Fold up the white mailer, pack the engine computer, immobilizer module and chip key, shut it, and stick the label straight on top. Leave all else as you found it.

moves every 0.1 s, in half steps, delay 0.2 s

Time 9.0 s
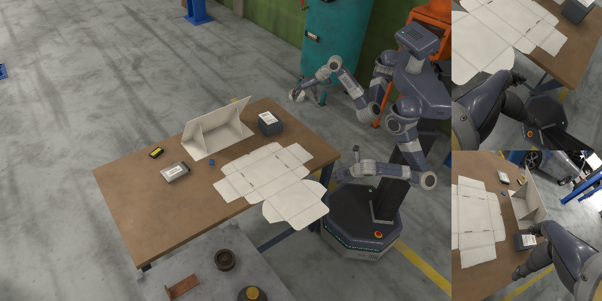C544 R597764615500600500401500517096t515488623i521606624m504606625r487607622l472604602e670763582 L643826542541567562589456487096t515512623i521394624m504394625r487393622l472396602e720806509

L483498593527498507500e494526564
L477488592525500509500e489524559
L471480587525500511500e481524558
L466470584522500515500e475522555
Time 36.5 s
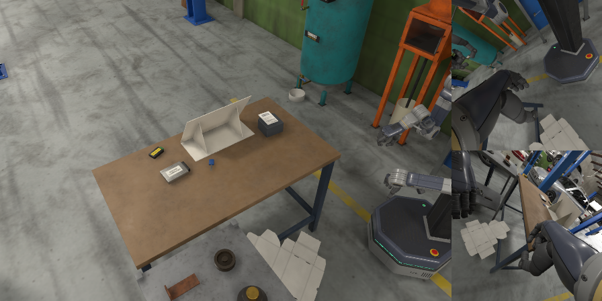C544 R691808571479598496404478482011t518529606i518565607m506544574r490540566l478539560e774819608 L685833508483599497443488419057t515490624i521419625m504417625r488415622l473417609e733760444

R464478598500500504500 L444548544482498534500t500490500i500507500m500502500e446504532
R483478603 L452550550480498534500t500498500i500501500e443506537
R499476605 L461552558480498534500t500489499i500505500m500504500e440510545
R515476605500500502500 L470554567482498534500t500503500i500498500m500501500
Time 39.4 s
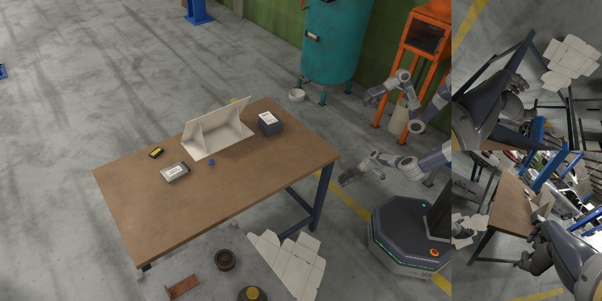C544 R693795634475597495405474482011t518529606i518565607m506544574r490540566l478539560e763816618 L658880563417532454497416446050t515486624i521421625m504421625r488420622l473418609e706794512

R500532500e498534502 L500532500e500534500
R502540500e502540500 L500540500e502540502
R502548500e508544497 L502548500e503544506
R502546498e508544497 L502546498e502542504
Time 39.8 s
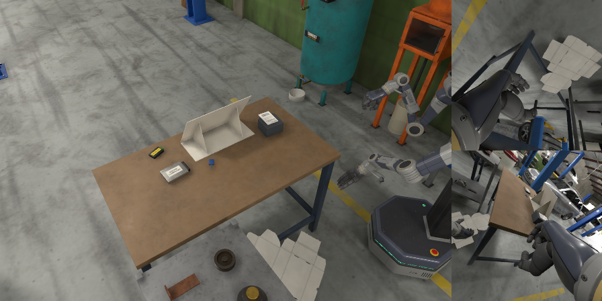C544 R693803634475597495405474482011t518529606i518565607m506544574r490540566l478539560e763823618 L658887563417532454497416446050t515486624i521421625m504421625r488420622l473418609e706801513

R502544498e504542498 L502542498e502542502
R502540498e500540498 L500540498e500540502
R502536500e496540500 L500538500e500540500
R502536500e496540502 L500536500e500540500
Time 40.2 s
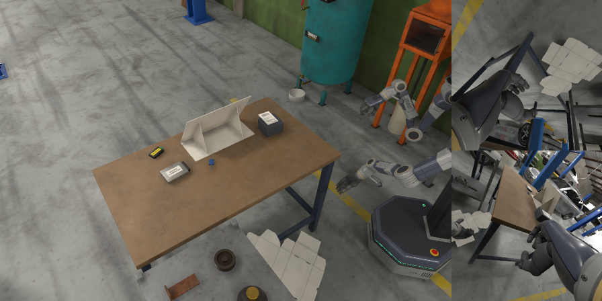C544 R693813634475597495405474482011t518529606i518565607m506544574r490540566l478539560e765833617 L658897563417532454497416447050t515486624i521421625m504421625r488420622l473418609e706811513

R500540498e500540500 L502540498e500540500
R500540498e500540500 L502538498e500540500
R502540498e500540500 L502540500e500540502
R502538500e498540500 L500538500e500540502
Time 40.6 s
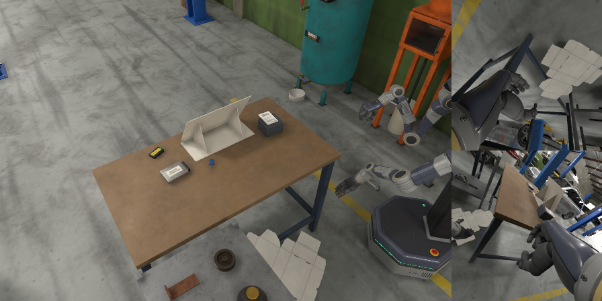C544 R693822634475597495405474482011t518529606i518565607m506544574r490540566l478539560e764841618 L658906563417532454497416446050t515486624i521421625m504421625r488420622l473418609e706819513

R502536500e498540500 L500536500e500540500
R502536498e498538502 L500536498e498538500
R502540498e500540500 L502540498e500540502
R502538500e500540500 L502538500e500540500
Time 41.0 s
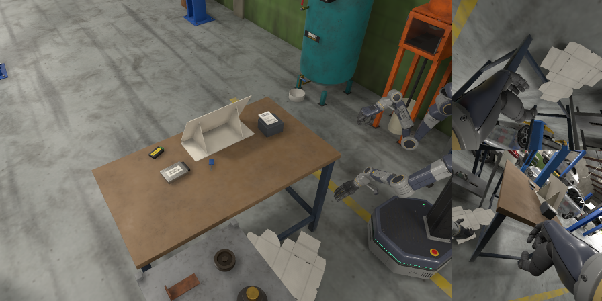C544 R693831634475597495405474482011t518529606i518565607m506544574r490540566l478539560e764850618 L658915563417532454497416447050t515486624i521421625m504421625r488420622l473418609e706828513

R502536500e498538502 L502536500e500540500
R502538498e498540500 L500538500e500540500
R502540498e498542500 L500540498e500542500
R500542500e500542500 L500542498e500542502
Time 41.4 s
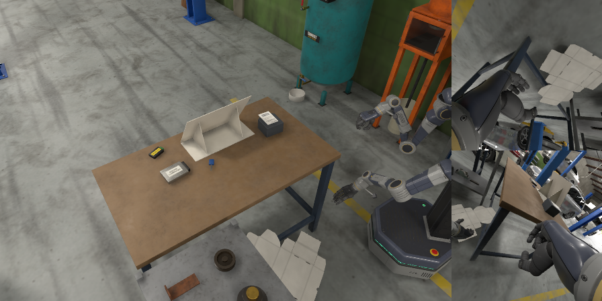C544 R693839634475597495405474482011t518529606i518565607m506544574r490540566l478539560e764859618 L658923563417532454497416446050t515486624i521421625m504421625r488420622l473418609e706837513

R500540500e500540500 L500540500e500540502
R502536498e498540500 L502536500e500540500
R502538498e500540500 L502538500e500540500
R502538498e498540500 L500538500e500540500
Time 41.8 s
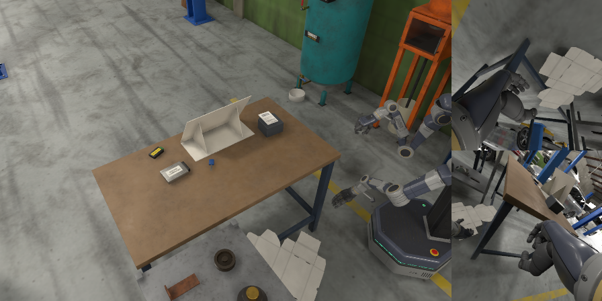C544 R693848634475597495405474482011t518529606i518565607m506544574r490540566l478539560e764868618 L658932563417532454497416446050t515486624i521421625m504421625r488420622l473418609e706846513

R502540500e500542500 L500540500e500542500
R500538500e498540502 L502538498e498540500
R500532500e492538501 L502532498e496538498
R502522500e488532503 L500522500e497532496
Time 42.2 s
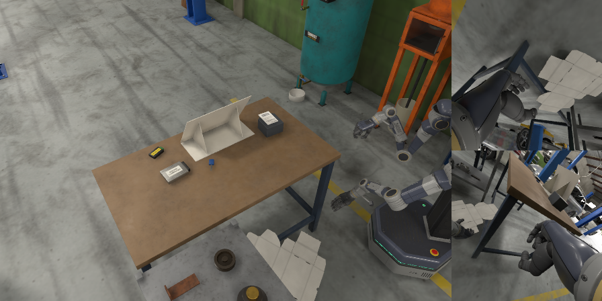C544 R693857634475597495405474482011t518529606i518565607m506544574r490540566l478539560e764877618 L658941563417532454497416446050t515486624i521421625m504421625r488420622l473418609e706855513

R502514498e494520501 L500514500e498520498
Re498508500 Le500508500
hold
hold
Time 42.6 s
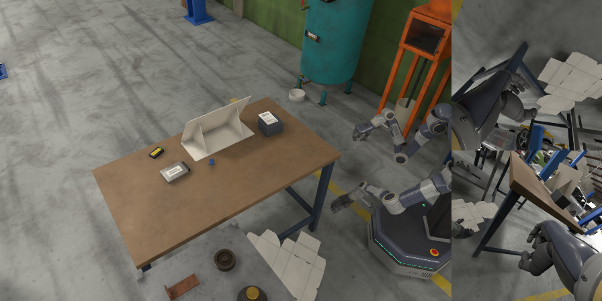C544 R693861634475597495405474482011t518529606i518565607m506544574r490540566l478539560e762881618 L658945563417532454497416446050t515486624i521421625m504421625r488420622l473418609e706859512

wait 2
R502504500 L502506500
R502512500e502514500 L502514498e500512502
R502522500e498526502 L500522500e498524500
R500530498e498534502 L500528500e498532498
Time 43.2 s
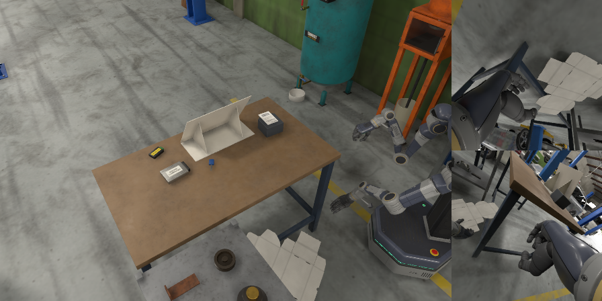C544 R693861634475597495405474482011t518529606i518565607m506544574r490540566l478539560e763882618 L658946563417532454497416446050t515486624i521421625m504421625r488420622l473418609e706860513

R500536498e500538500 L500536500e500538500
R502544500e506542497 L500544498e502542502
R502550500e511544495 L502550500e503544506
R500548498e508544497 L502548500e503544504
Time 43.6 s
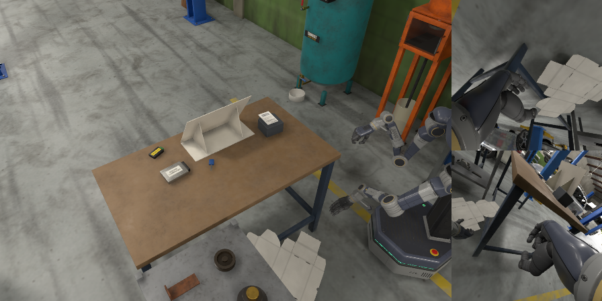C544 R693869634475597495405474482011t518529606i518565607m506544574r490540566l478539560e763891618 L658953563417532454497416446050t515486624i521421625m504421625r488420622l473418609e706868513

R500542498e502542498 L500542500e502542500
R502538500e500540500 L500538500e500540500
R502536500e498540502 L500536498e498538500
R502538500e498540500 L500538498e498540500
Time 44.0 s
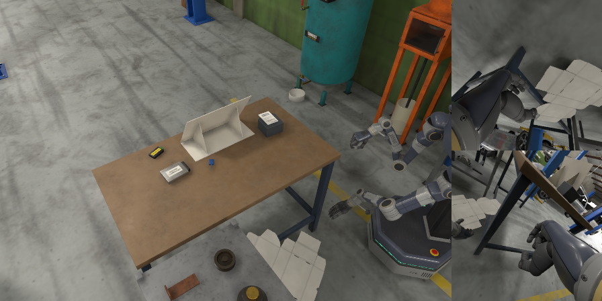C544 R693879634475597495405474482011t518529606i518565607m506544574r490540566l478539560e764900618 L658963563417532454497416446050t515486624i521421625m504421625r488420622l473418609e706878513

R502540500e500542498 L500540500e500542500
R500540498e500542500 L500538500e500542500
R500540498e502542500 L502540500e500542500
R502538500e500540500 L500540500e500540500
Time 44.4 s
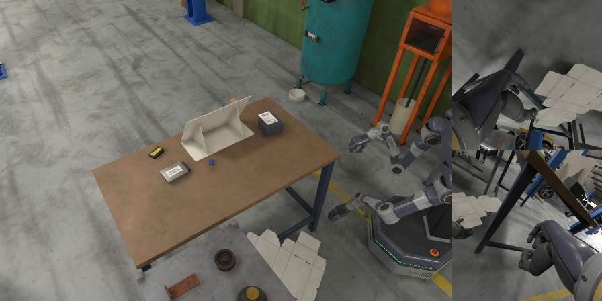C544 R693888634475597495405474482011t518529606i518565607m506544574r490540566l478539560e764909618 L658972563417532454497416446050t515486624i521421625m504421625r488420622l473418609e706887513

R502538500e498540500 L500538500e500540500
R500540498e500542500 L500538500e500540500
R500538498e500542500 L500538498e500540500
R502540500e500540500 L500540498e500540500
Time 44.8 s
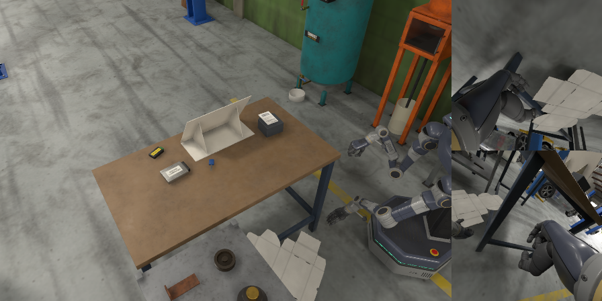C544 R693897634475597495405474482011t518529606i518565607m506544574r490540566l478539560e764918618 L658981563417532454497416446050t515486624i521421625m504421625r488420622l473418609e706896513

R502540500e502542498 L500542500e502542502
R502538500e500540500 L502538500e500540500
R500536500e498540500 L502536500e500540500
R500538498e500540500 L500538500e500540500
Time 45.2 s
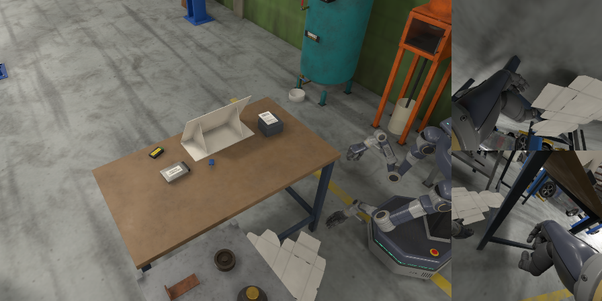C544 R693906634475597495405474482011t518529606i518565607m506544574r490540566l478539560e764926618 L658990563417532454497416446050t515486624i521421625m504421625r488420622l473418609e706904513

R500540498e502542500 L500540500e500540502
R502540500e500542500 L500540500e500540500
R502540500e500542498 L500540500e500542500
R502538500e498540500 L500538500e500540500
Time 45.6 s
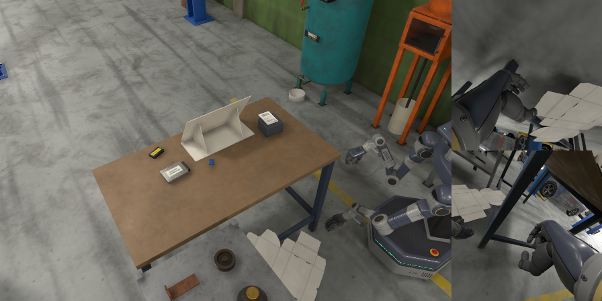C544 R693915633475597495405474482011t518529606i518565607m506544574r490540566l478539560e764935618 L658999563417532454497416446050t515486624i521421625m504421625r488420622l473418609e706913513

R500538500e498540500 L502538500e500540500
R500534500e496538502 L502534500e498538498
R500526498e490536503 L500526498e497536494
R502518498e490526503 L498518498e497526496
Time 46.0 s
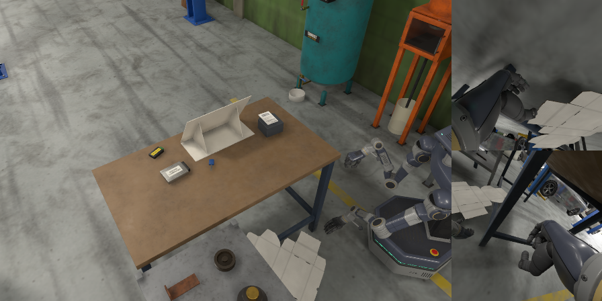C544 R693923634475597495405474482011t518529606i518565607m506544574r490540566l478539560e764944618 L658999563417532454497416446050t515486624i521421625m504421625r488420622l473418609e706922513

Re496514502
L502502500
R500500500
hold
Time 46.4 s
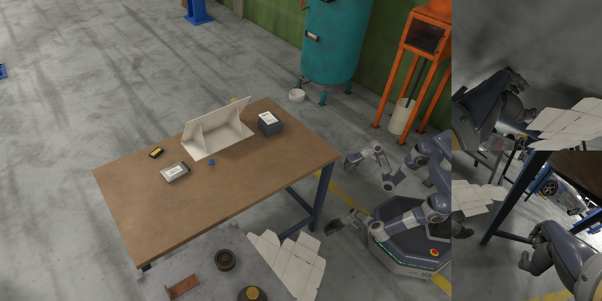C544 R693927634475597495405474482011t518529606i518565607m506544574r490540566l478539560e762947618 L658999563417532455497416446050t515486624i521421625m504421625r488420622l473418609e706925512

hold
L494500497
L468504484498500500500
L439508468496500500500
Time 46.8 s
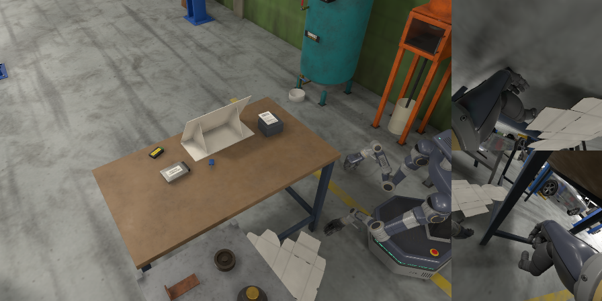C544 R693927634475597495405474482011t518529606i518565607m506544574r490540566l478539560e762947618 L658999562417532454497416446050t515486624i521421625m504421625r488420622l473418609e706925512

L429508457496498500500
L431504455
L441502457
L450500462
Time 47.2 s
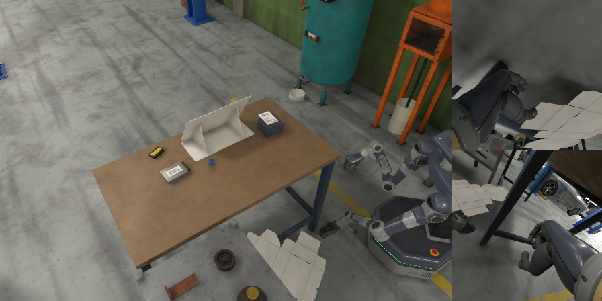C544 R693927634475597495405474482011t518529606i518565607m506544574r490540566l478539560e762947618 L645999555417531453497414449050t515486624i521421625m504421625r488420622l473418609e705924511

L459500469
L469500476
L484500486
hold
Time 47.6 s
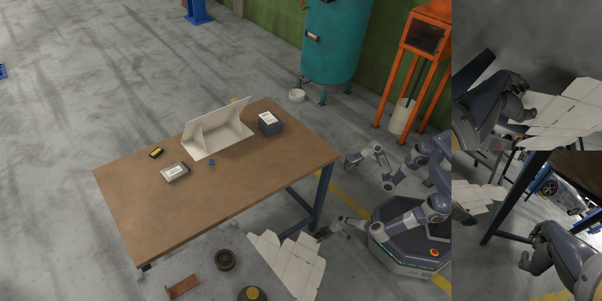C544 R693927634475597495405474482011t518529606i518565607m506544574r490540566l478539560e762947618 L635999548417531453497414449050t515486624i521421625m504421625r488420622l473418609e704923510

hold
Lt500495500i500504500m500504500r500504500l500504500
Li500505500m500505500r500505500l500505500
Lt500495500i500505500m500505500r500505500l500505500
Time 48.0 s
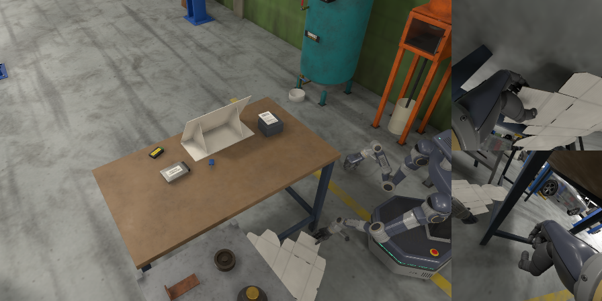C544 R693927634475597495405474482011t518529606i518565607m506544574r490540566l478539560e762947618 L634999547417531453497414449048t515485624i521422625m504422625r488421622l473419609e704923509

Lt500496500i500505500m500505500r500505500l500505500
Lt500496500i500505500m500505500r500505500l500505500
Lt500496500i500505500m500505500r500505500l500505500
Lt500496500i500505500m500505500r500505500l500505500
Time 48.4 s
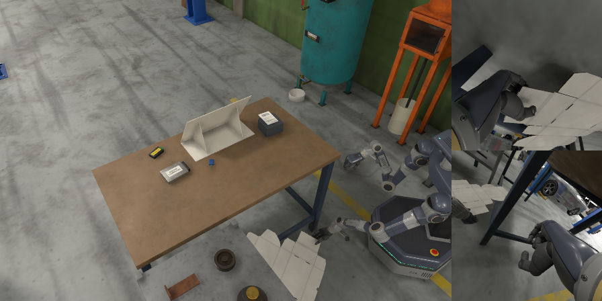C544 R693927634475597495405474482011t518529606i518565607m506544574r490540566l478539560e762947618 L634999547417531453497414449035t515479624i521429625m504429625r488428622l472426609e704923509

Lt500496500i500505500m500505500r500506500l500505500
Lt499496500i500505500m500505500r500506500l500505500
Lt499496500i500505500m500505500r500506500l500505500
Lt500495500i500505500m500505500r500506500l500505500
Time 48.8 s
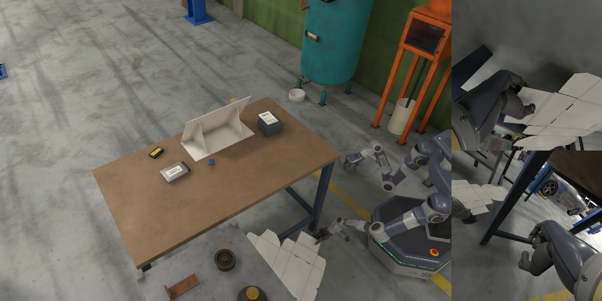C544 R693927634475597495405474482011t518529606i518565607m506544574r490540566l478539560e762947618 L634999547417531453497414449024t515474624i521435626m504435625r488435622l472432609e704923509

Lt500495500i500506500m500505500r500506500l500505500
Lt500495500i500506500m500505500r500506500l500505500
Lt500495500i500506500m500505500r500506500l500505500
Lt500495500i500506500m500505500r500506500l500505500
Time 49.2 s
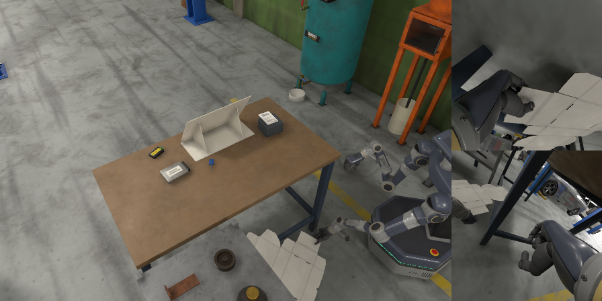C544 R693927634475597495405474482011t518529606i518565607m506544574r490540566l478539560e762947618 L634999547417531453497414449011t515468624i521442626m504441625r488443622l472439609e704923509

Lt500495500i500506500m500505500l500506500
Lt500495500m500505500
Lt500498499m500500499l501506500
Lt502483494i499510496m500503498r500503499l501505500
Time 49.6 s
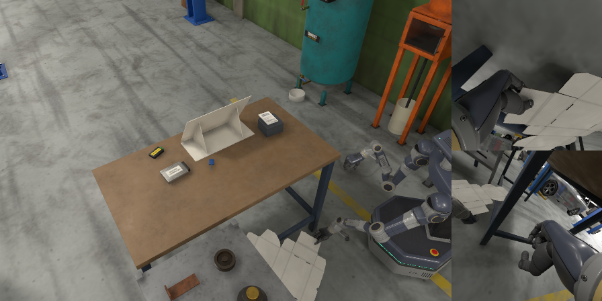C544 R693927634475597495405474482011t518529606i518565607m506544574r490540566l478539560e762947618 L634999547417531453497414449001t515464625i521448626m504448625r487448622l472446609e704923509

Lt504469485i498517492m501506496r501505498
Lt506460477i498522488m501509495r501506497l501503499
Ll501503499
Lt504461478i494522488m500508496
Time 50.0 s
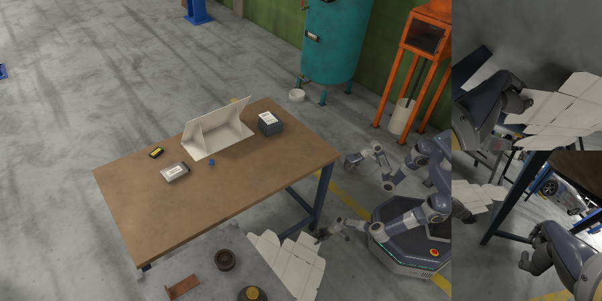C544 R693927634475597495405474482011t518529606i518565607m506544574r490540566l478539560e762947618 L634999547417531453497414449000t517462624i525450626m505449624r488450621l473450610e704923510

Lt504463479i496524488
hold
L500496498
L501476492504502497500e487482472
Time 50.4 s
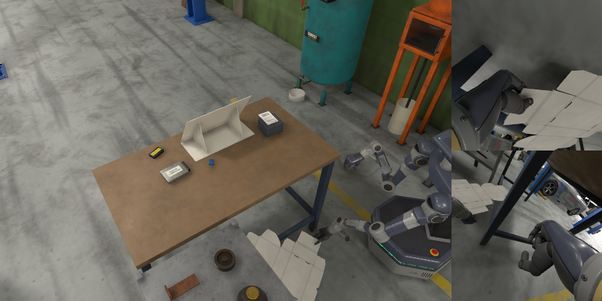C544 R693927634475597495405474482011t518529606i518565607m506544574r490540566l478539560e762947618 L634999547417531453497414449000t516461624i522449626m504450624r488451621l472451609e704923510

L504456484507502491500
L504448480509502489500
L506446481509500491500
L505446478509500491500
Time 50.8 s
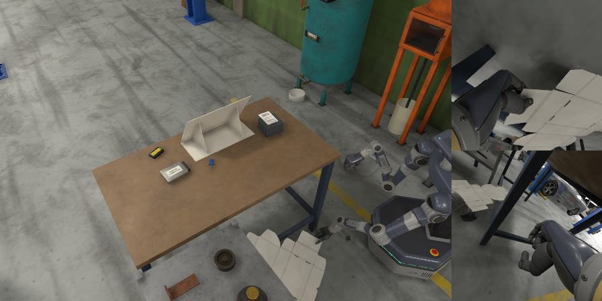C544 R693927634475597495405474482011t518529606i518565607m506544574r490540566l478539560e762947618 L634999544419538456491417445000t516461624i522449626m504450624r488451621l473451609e701918500

L506446481509500491500
L507448479507500491500
L509450477507500491500
L509452473509500491500
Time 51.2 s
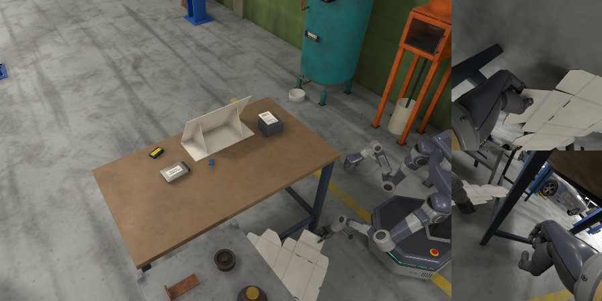C544 R693927634475597495405474482011t518529606i518565607m506544574r490540566l478539560e762947618 L636995540421546459485421440000t516461624i522449626m504450624r488451621l473451609e701912488

L512454471507498491500i497525487m501508496r500503499
L514456469507498491500e507466457
L516458468507500491500
L516460466507500493500
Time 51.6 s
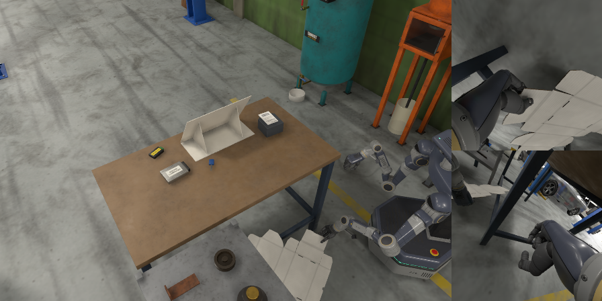C544 R693927634475597495405474482011t518529606i518565607m506544574r490540566l478539560e763947618 L639985534425554462480426435000t516461624i521449626m505450624r487451621l473451609e702905477

L516460468507498493500
L516458468507498491500
L516458468507500491500
L516460466507500493500
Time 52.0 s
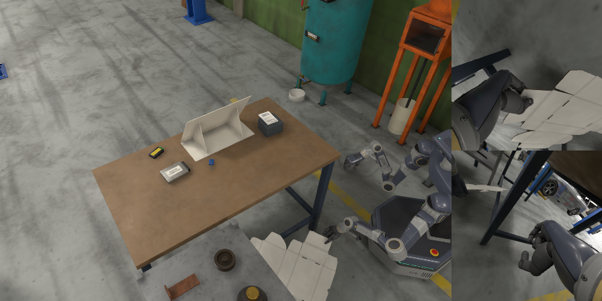C544 R693927633475597495405474482011t518529606i518565607m506544574r490540566l478539560e763947618 L642977527428561465475431432000t516461624i521449626m505450624r487451621l473451609e706899467

L516462470507498493500
L510476481
hold
Li498524487r501504498
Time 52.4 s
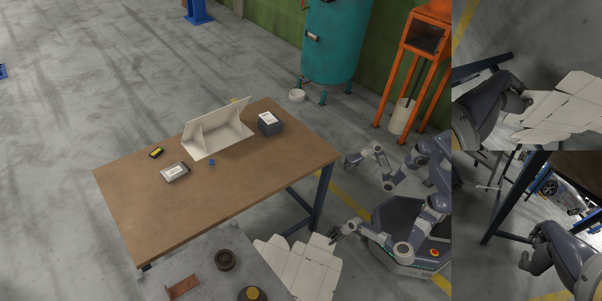C544 R693927633475597495405474482011t518529606i518565607m506544574r490540566l478539560e763947618 L646970521432565468472436429000t516461624i521449626m505450624r487451621l473451609e711894460

hold
R502498500 L500498500
R502492500 L500492500e496488502
R502482500e500484500 L500482500e496478502
R502470500e502472498 L502470500e500470502
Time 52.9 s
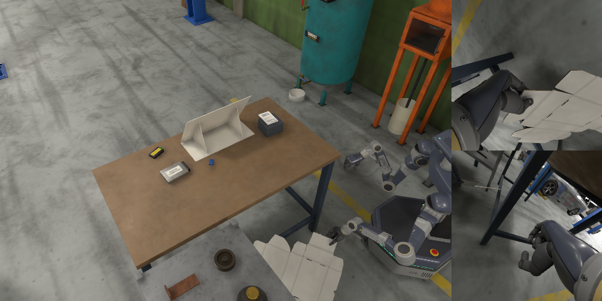C544 R693927633475597495405475482011t518529606i518565607m506544574r490540566l478539560e762947618 L646970521432566468472436429000t516461624i521450626m505450624r487451621l473451609e710893460

R500460500e502462498 L500458500e500462500
R500452500e496456502 L500450500e500456500
R502448500e492454503 L500444500e500454498
R502450500e492456501 L502448500e500456498
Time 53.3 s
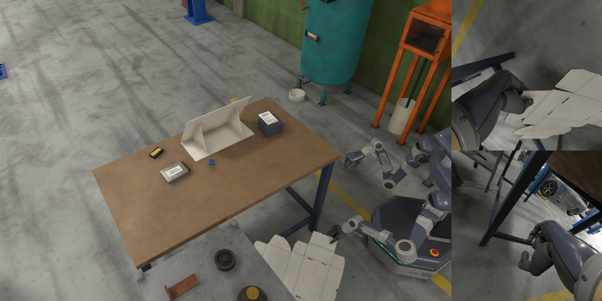C544 R693919633475597495405474482011t518529606i518565607m506544574r490540566l478539560e762939618 L645963521432566467472436429000t516461624i521450625m505450624r487451621l472451609e710885460

R502454502e496458500 L502454500e500458500
R500458500e500458500 L500458500e500460500
R500458500e502458500 L500456500e500460500
R502458500e502458500 L502456502e500460500
